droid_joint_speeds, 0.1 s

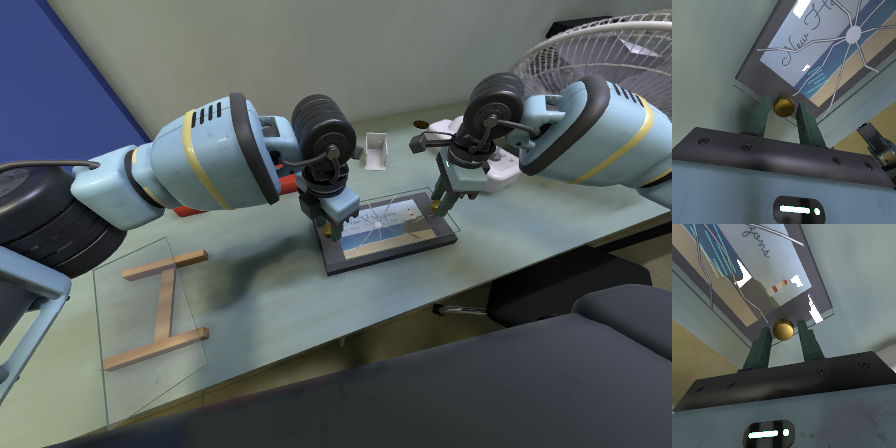R joints 111 59 -75 111 -95 96 -24, 490 -304 816, 0 0 -100, 96 -26 0, 36. L joints 119 4 -84 89 -95 95 23, 476 -55 816, -1 -1 -100, -87 -49 1, 36. Torso joints 295. Base. Camera 219 -15 1186, 58 -12 -81, -21 -98 0

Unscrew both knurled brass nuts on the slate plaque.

[-0.09, -0.01, 0.12, 0.01, -0.02, 0.07, 2.18, 0.67, 0.05, -0.02, -0.07, 0.01, 0.02, -0.01, -2.15, 0.67, 0.000, 0.000, 0.000, 0.00]
